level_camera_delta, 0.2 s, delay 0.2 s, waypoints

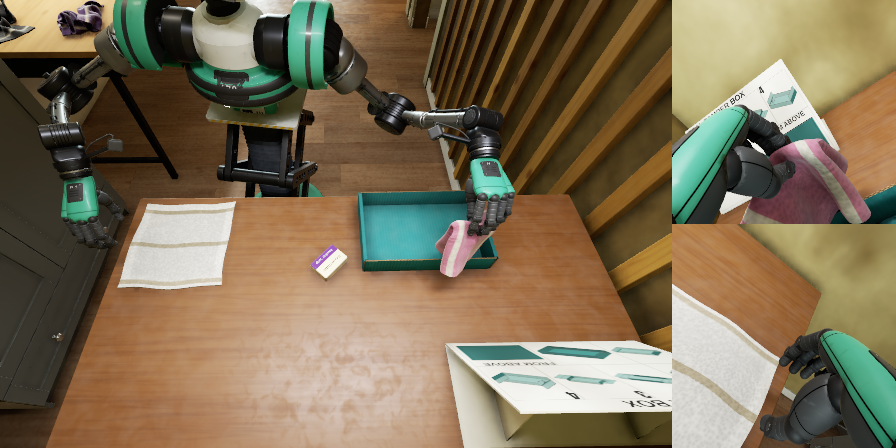R -521 673 424, 9 100 -3, 10 -4 -99, 59, tips 15 10 124, 21 84 125, 4 84 125, -13 84 122, -27 87 109. L 284 591 380, -5 87 -49, -2 49 87, 2, tips 15 -44 122, 23 -61 127, 4 -61 126, -13 -54 123, -28 -53 109. Base. Camera 774, 0 84 55, 100 0 0

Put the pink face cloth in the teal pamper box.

R500500500500500500501t500499500i500499500m500500500r500500500l500500500 L501529491484500499498t506465478i497528488m502515493r500503499 B500500500
